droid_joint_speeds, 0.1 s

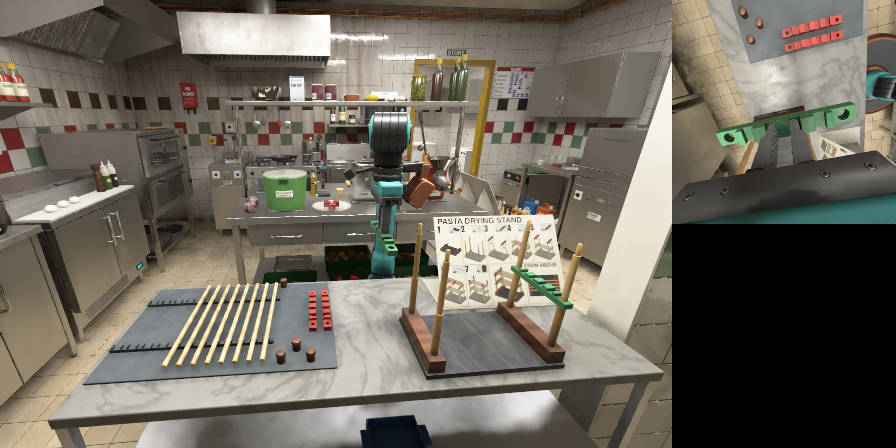R joints 35 6 69 0 105 -105, 570 -359 328, 0 -1 -100, -94 34 0, 17. Base. Camera 1146 -753 589, -85 40 -34, 42 91 0

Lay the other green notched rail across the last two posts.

[-0.31, 0.15, -0.38, -0.03, 0.17, 0.22, 0.92, 0.000, 0.000, 0.00]
